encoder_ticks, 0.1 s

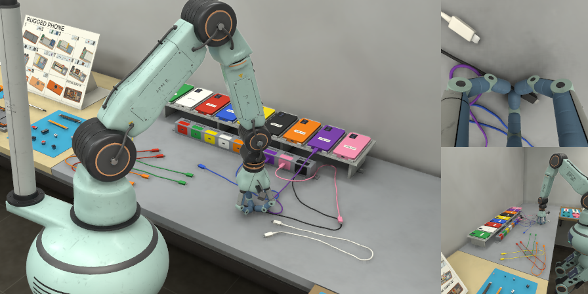R joints 32 37 123 15 15 -148, 318 -215 -1, 0 0 -100, -20 98 0, 5, tips 0 -15 130, 8 4 132, -8 4 132. Torso joints 283. Base. Camera -865 -771 1019, 74 41 -53, 48 -87 0
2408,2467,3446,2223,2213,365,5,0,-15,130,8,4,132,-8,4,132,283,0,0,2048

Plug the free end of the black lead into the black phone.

2407,2468,3445,2225,2216,363,0,0,-13,130,3,2,130,-3,2,130,282,0,0,2048
